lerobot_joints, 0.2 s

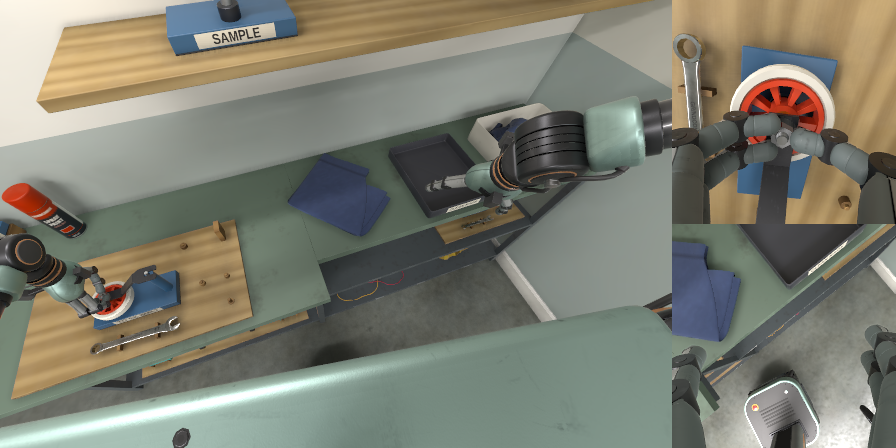R joints -20 126 142 -117 47 14, 418 -339 1127, 40 -12 -91, -43 -90 -7, 126, tips 0 -75 146, 12 74 147, -12 74 147. L joints 2 49 86 49 -89 -168, 423 520 909, 0 1 -100, 97 26 1, 7, tips 0 13 129, 12 -11 130, -12 -12 131. Torso joints 827. Base. Camera 121 -12 1574, 52 -9 -85, -17 -99 0
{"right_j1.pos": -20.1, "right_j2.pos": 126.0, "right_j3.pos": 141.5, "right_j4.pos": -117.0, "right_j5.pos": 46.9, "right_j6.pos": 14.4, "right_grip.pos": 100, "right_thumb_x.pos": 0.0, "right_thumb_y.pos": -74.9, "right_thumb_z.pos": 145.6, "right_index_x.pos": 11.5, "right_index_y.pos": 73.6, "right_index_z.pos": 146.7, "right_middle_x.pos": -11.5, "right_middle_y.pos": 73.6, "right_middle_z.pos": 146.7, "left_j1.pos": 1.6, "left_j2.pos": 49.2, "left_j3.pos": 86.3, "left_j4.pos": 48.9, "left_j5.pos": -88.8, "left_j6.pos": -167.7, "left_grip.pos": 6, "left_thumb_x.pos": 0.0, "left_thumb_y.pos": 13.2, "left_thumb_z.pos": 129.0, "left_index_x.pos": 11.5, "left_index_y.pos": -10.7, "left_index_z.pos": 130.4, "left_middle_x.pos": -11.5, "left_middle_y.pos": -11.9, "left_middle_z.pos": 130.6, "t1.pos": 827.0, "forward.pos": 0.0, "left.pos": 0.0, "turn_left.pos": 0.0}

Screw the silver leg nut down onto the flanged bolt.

{"right_j1.pos": -20.1, "right_j2.pos": 126.0, "right_j3.pos": 141.5, "right_j4.pos": -117.0, "right_j5.pos": 46.9, "right_j6.pos": 14.4, "right_grip.pos": 100, "right_thumb_x.pos": 0.0, "right_thumb_y.pos": -74.9, "right_thumb_z.pos": 145.6, "right_index_x.pos": 11.5, "right_index_y.pos": 73.6, "right_index_z.pos": 146.8, "right_middle_x.pos": -11.5, "right_middle_y.pos": 73.6, "right_middle_z.pos": 146.8, "left_j1.pos": 1.7, "left_j2.pos": 49.1, "left_j3.pos": 86.4, "left_j4.pos": 48.8, "left_j5.pos": -88.9, "left_j6.pos": -167.2, "left_grip.pos": 0, "left_thumb_x.pos": 0.0, "left_thumb_y.pos": 10.2, "left_thumb_z.pos": 128.0, "left_index_x.pos": 11.5, "left_index_y.pos": -8.7, "left_index_z.pos": 129.4, "left_middle_x.pos": -11.5, "left_middle_y.pos": -8.9, "left_middle_z.pos": 129.6, "t1.pos": 827.0, "forward.pos": 0.0, "left.pos": -0.1, "turn_left.pos": 0.0}
